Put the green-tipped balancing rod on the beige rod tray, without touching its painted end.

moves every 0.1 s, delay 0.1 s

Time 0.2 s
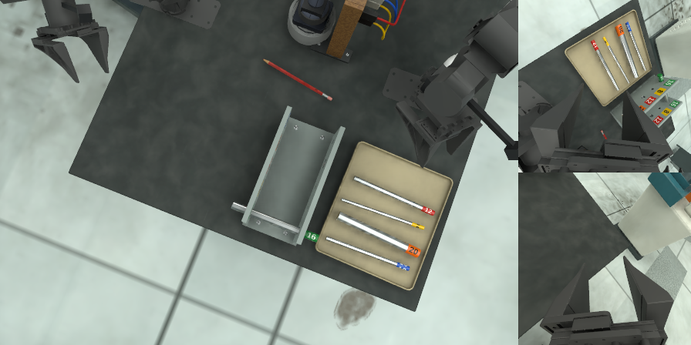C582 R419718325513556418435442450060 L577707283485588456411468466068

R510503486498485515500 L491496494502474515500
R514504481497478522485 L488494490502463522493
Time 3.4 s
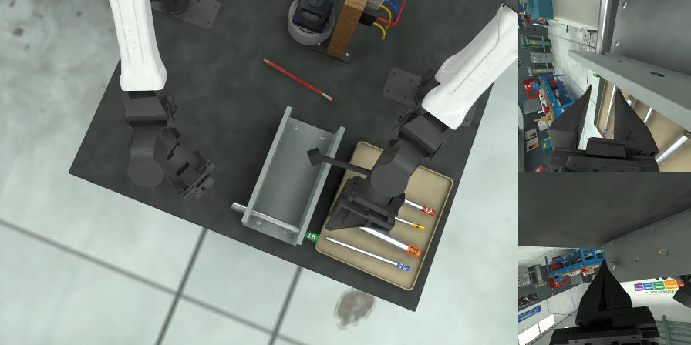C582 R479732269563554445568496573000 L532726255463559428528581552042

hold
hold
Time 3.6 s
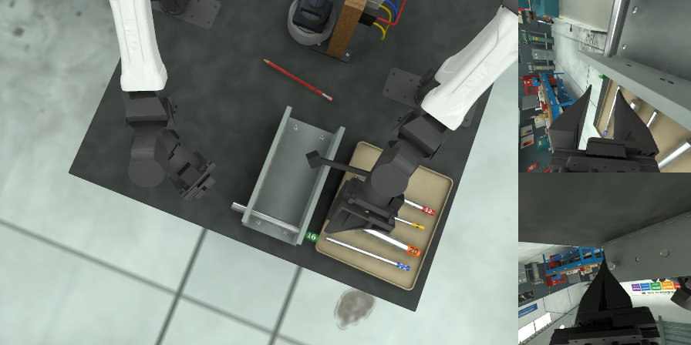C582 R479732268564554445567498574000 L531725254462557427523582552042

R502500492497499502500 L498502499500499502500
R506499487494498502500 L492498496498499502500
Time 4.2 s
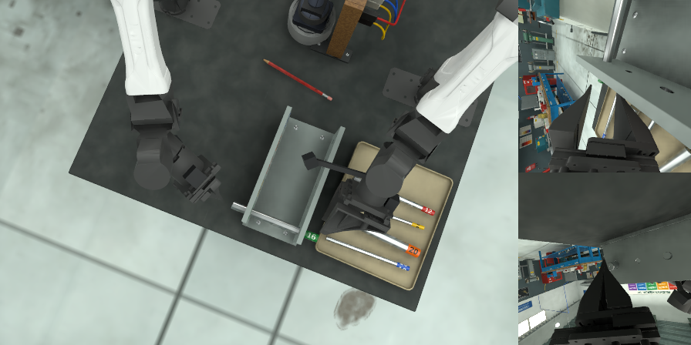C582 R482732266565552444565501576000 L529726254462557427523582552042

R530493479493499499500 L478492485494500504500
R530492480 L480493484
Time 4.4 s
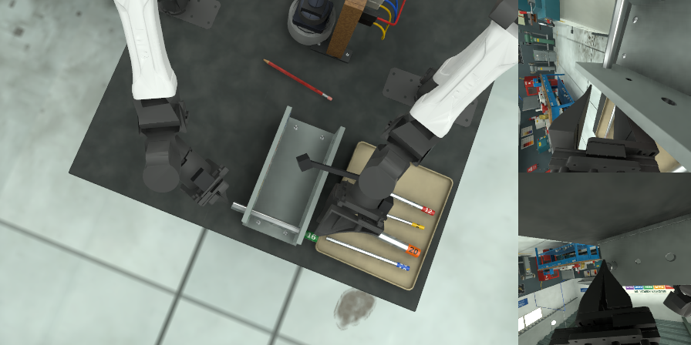C582 R486732264566550444563504578000 L526727253461556427523583551042

R530493482496500498500 L482494484
R528493484 L484493486
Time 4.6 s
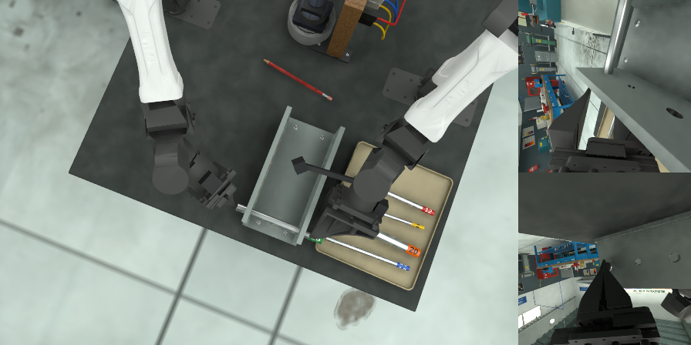C582 R489732262566550443563505577000 L524728251461555426523583550042

R524492485 L486492487
R518493487 L488492490
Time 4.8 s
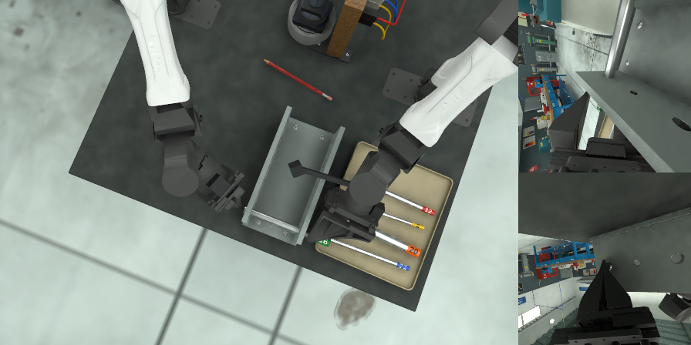C582 R493731261566550443563505578000 L523728250461555426523584550042

R513494489 L490492491
L492493493
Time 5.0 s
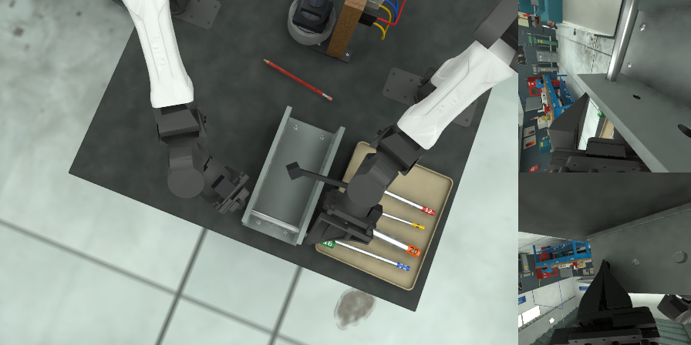C582 R494731260566549443563505577000 L522728249460554426522584549042

hold
hold
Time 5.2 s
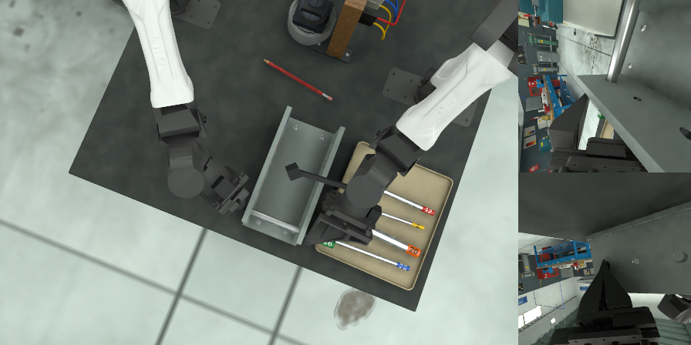C582 R494731260566549443564504577000 L521728249460554426522584549042

R510495490
L494494496498499502492
L498502500499499500500
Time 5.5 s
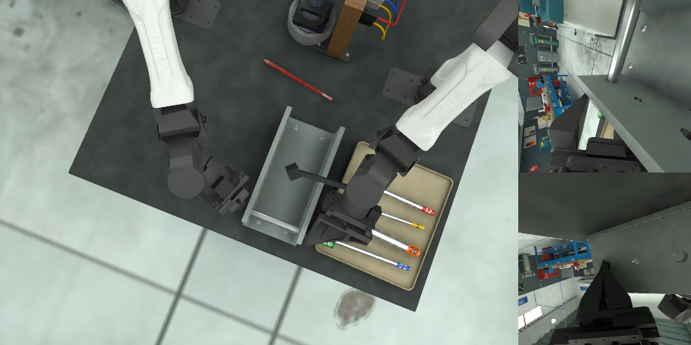C582 R494731260566549443564504577000 L521728248460554426522584549042

L502510504500500498466
L503511505
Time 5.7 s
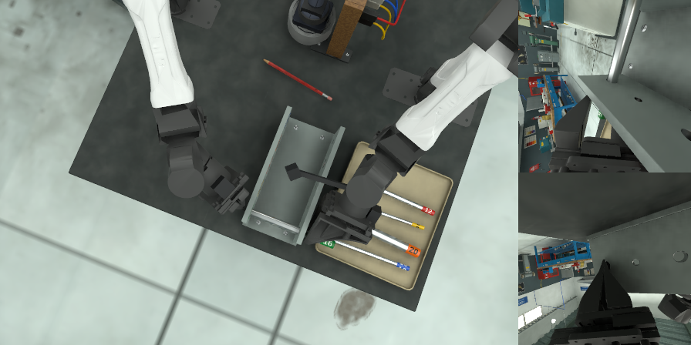C582 R494731260566549443564504577000 L521728248460554425522584549034

hold
hold
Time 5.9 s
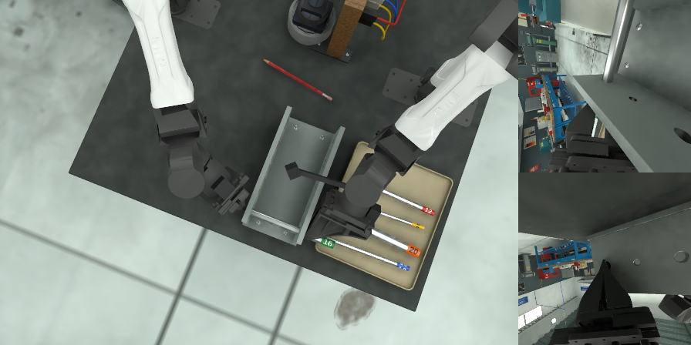C582 R494731260565550443564504577000 L522730249461555426523584550015

hold
hold
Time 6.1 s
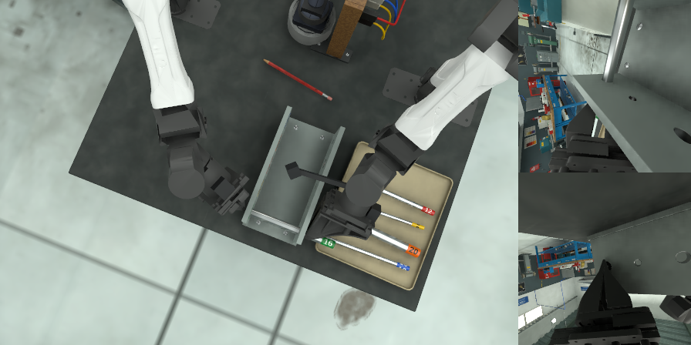C582 R494731260565550443564504577000 L522730249461554426523584549015

R503493495 L509501498499501500500
R494491499496498498510 L517497494498501500500
R485488505496498498508 L526495489497502501500
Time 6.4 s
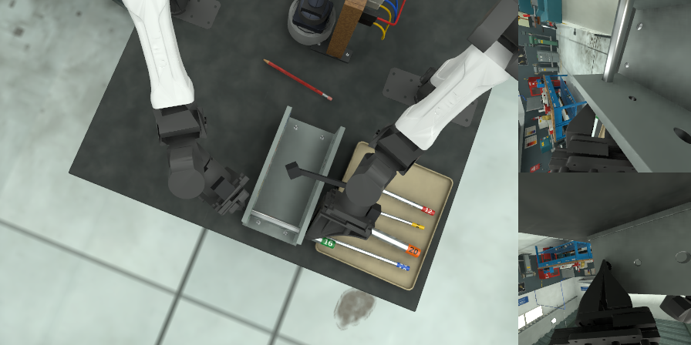C582 R494731260565550443564504577000 L522730249461554425523584549015

R475484512497498498540 L534492485496502501500
R470478520497499499537 L538490483
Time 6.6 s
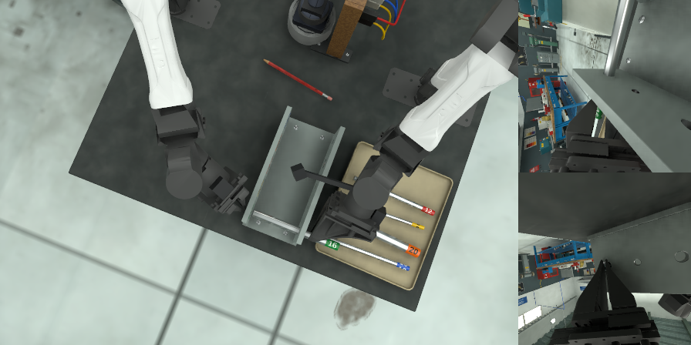C582 R492731260566549443564504577006 L526730247460554425523584549015

R467472524497499500540 L539488482495502501500
R471469527498498500540 L538488483
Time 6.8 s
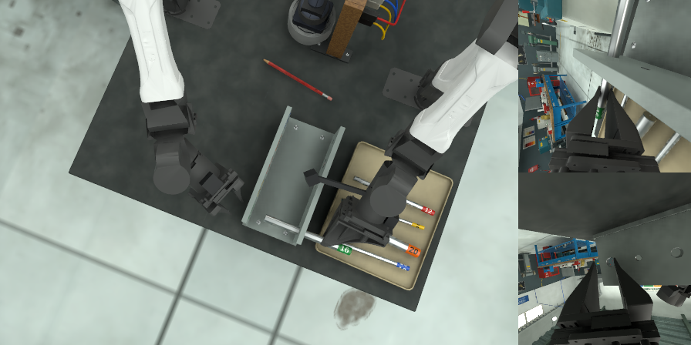C582 R487729262565548441565505576041 L532730245461554425523584549015

R477470528499497500527 L537487482
R483476529 L535483478
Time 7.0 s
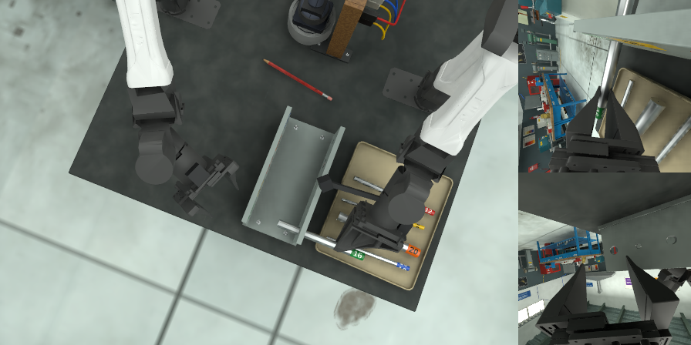C582 R482723264565546439565507575075 L539730242462554425523584549015

R487483528 L533478475494504502500
R493491523 L531472478497505501500
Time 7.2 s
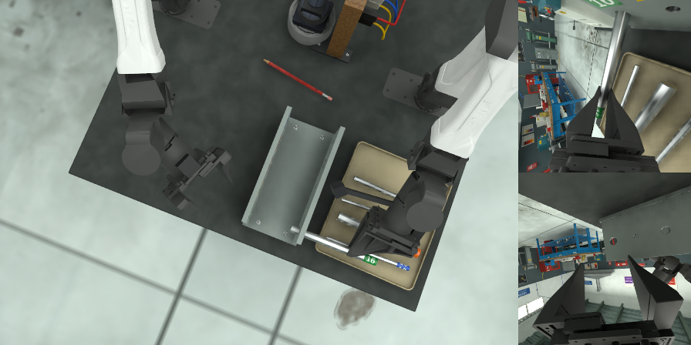C582 R479719267565546439565508575075 L545730240463555425523584550015

L528466484500506499500
L524466496506507497500
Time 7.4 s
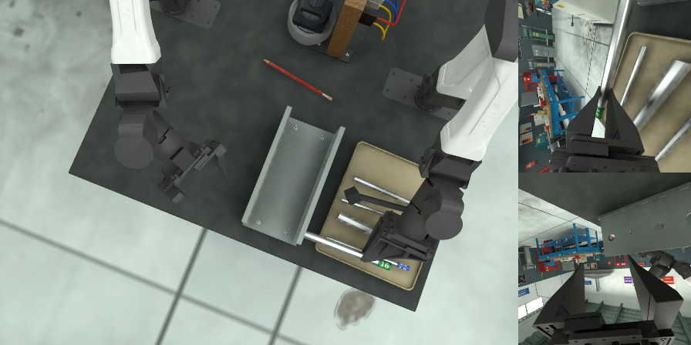C582 R478716269565546440565508576075 L552730237464557426524582551015

L522470512512507495500
L523478528518506493500
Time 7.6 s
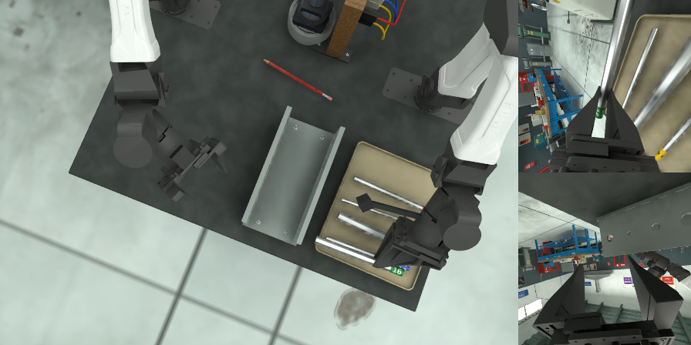C582 R478717270566547441564507576075 L557727235466560428527580554015

L525489541523505492500
L528498551526504491500
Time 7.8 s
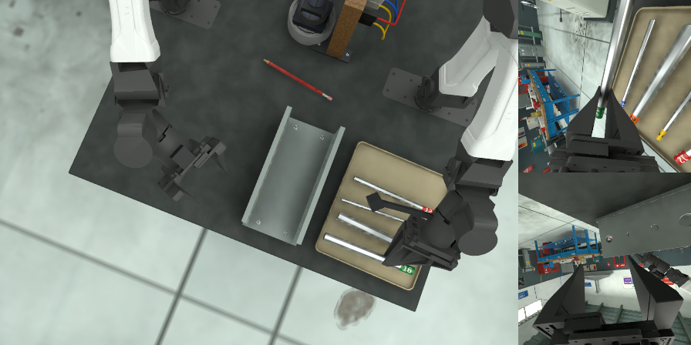C582 R478717270566547441564507577075 L561724237468566432531575559015

L528502559528504491500
L527503562529504491500
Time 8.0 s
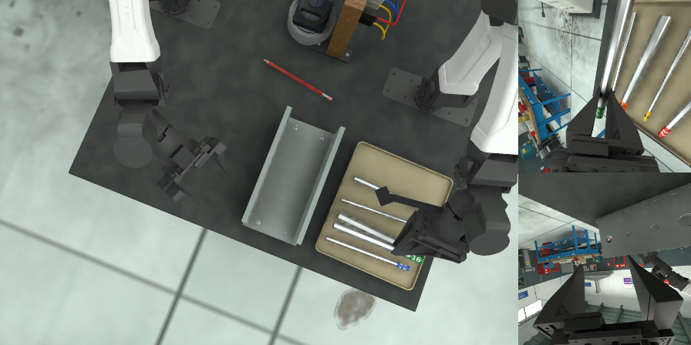C582 R478717270566547441564507577075 L565725243472576441534565568015

L525502562528504490500
L525504560528503490500
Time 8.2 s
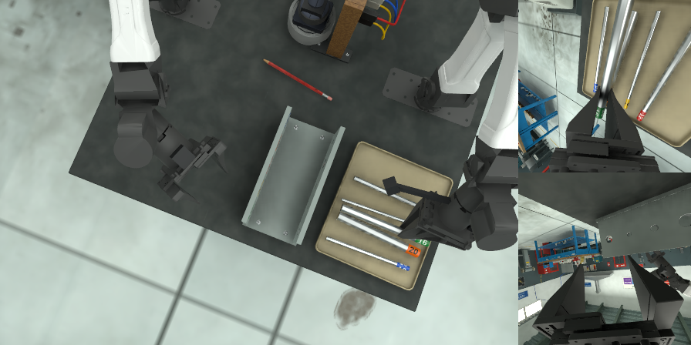C582 R478717270566547441564507577075 L569727252475585454538553576015

L524508559528503490500
L522511555528502490500
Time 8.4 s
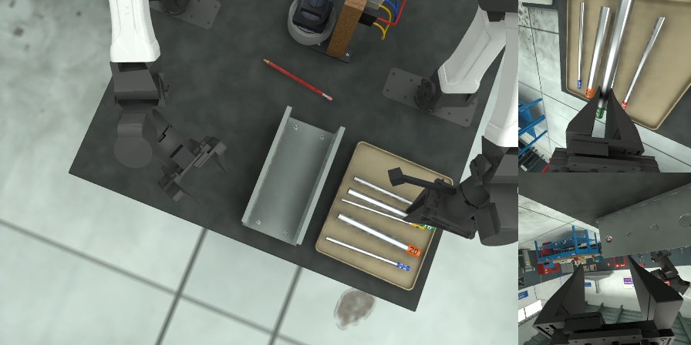C582 R478717270566547441564507577075 L573729260479592466541540582015

L519513550527503490500
L514518538522502492500
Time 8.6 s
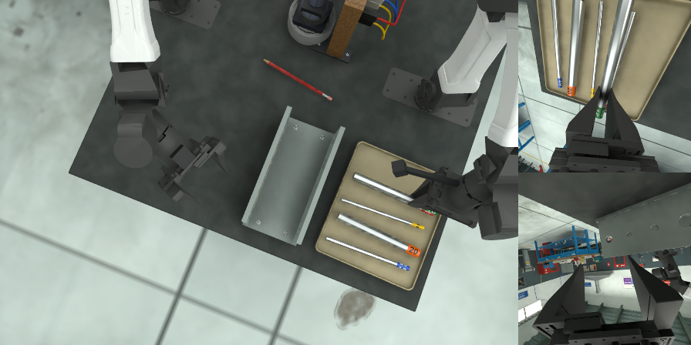C582 R478717270566547441564507577075 L577732269485597482544523587015

L510522526515502494500
L507518514509501496500
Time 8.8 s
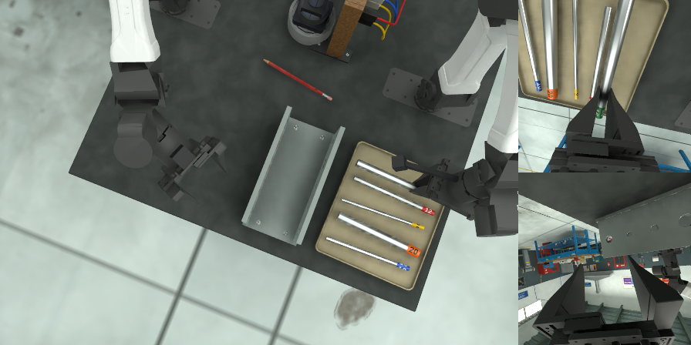C582 R478717270566547441564507577075 L578734273488599490545514588015

L504515509
hold
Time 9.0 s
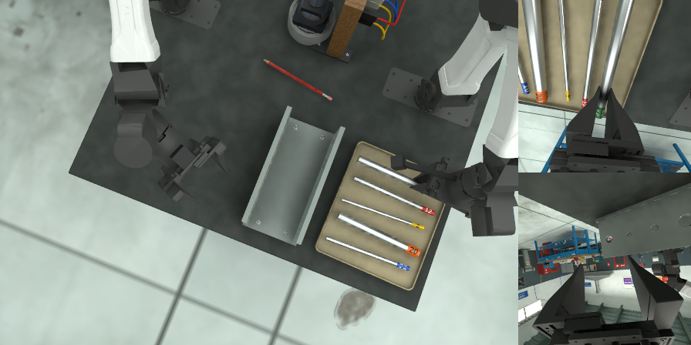C582 R478717270566547441564507577075 L579737275490599494545509589015

L500504500
hold
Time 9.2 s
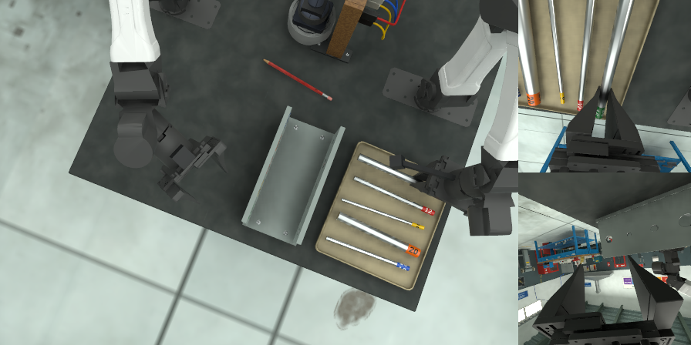C582 R478717270566547441564507577075 L580738276491600496546507589015

hold
L502506499498500501500
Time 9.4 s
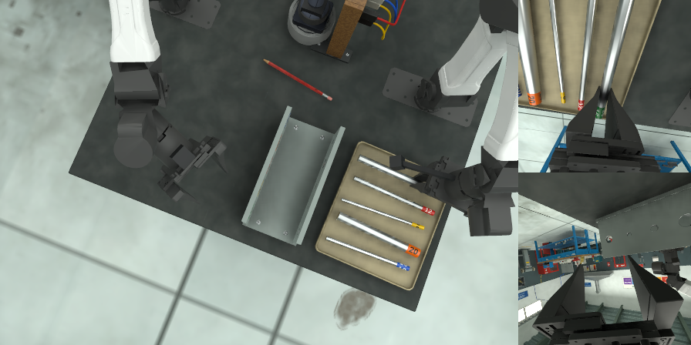C582 R478717270566547441564507577075 L580738276492600495546508589015

L505511498497499501500
L507516498498499500500
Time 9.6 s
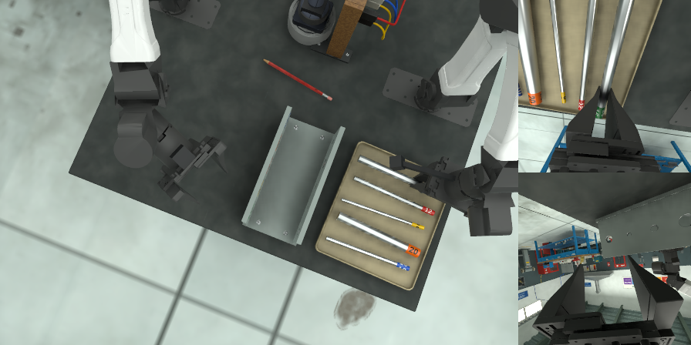C582 R478717270566547441564507577075 L580739276492600495546508589015

L508517499498500499500
L506513497
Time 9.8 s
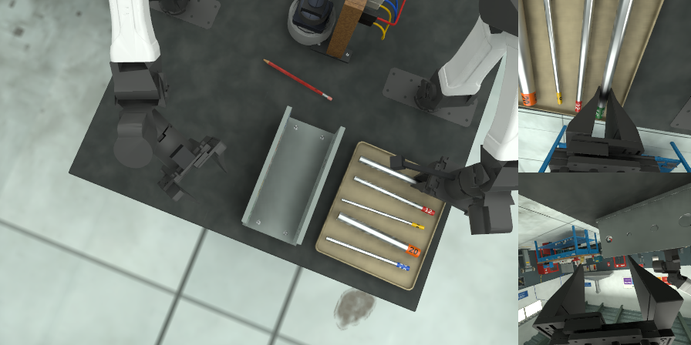C582 R478717270566547441564507577075 L581741276492600495544508589015

L504510497499501499500
L503506497
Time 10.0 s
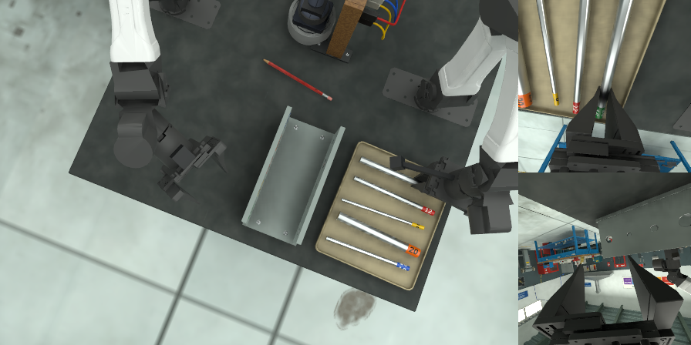C582 R478717270566547441564507577075 L582743276493600494545508589015

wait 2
L502505498499500500520
hold
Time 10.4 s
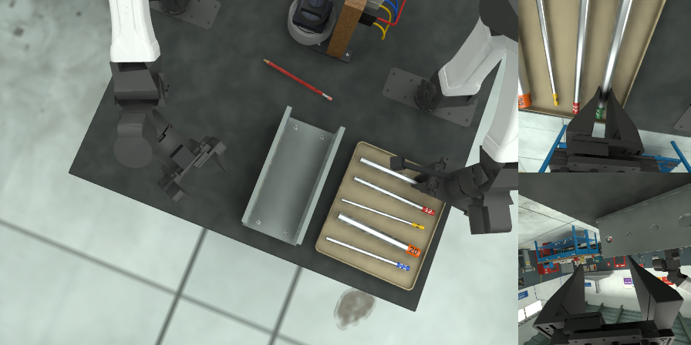C582 R478717270566547441564507577075 L582743276493600494545508589015

hold
hold
